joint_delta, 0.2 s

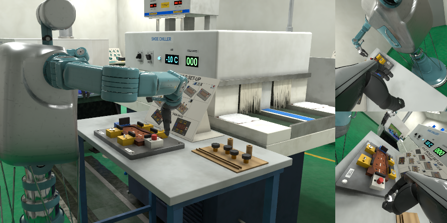R joints 99 86 -97 118 109 -54 -39, 405 -322 102, 0 -1 -100, 47 88 0, 10, tips 15 28 124, 16 62 125, 6 45 65. L joints 88 90 -76 122 127 -80 -71, 315 321 153, 0 0 -100, 18 98 0, 64, tips 15 -7 124, 21 -87 126, 4 -86 125. Torso joints 291. Base. Camera -230 -1279 442, 54 81 -23, 83 -55 1

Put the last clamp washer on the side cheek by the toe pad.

R504474488571495504500490t500507499i501494499m500500500 L499500499499500501499501t500500500i500500500m500500500 B500500500
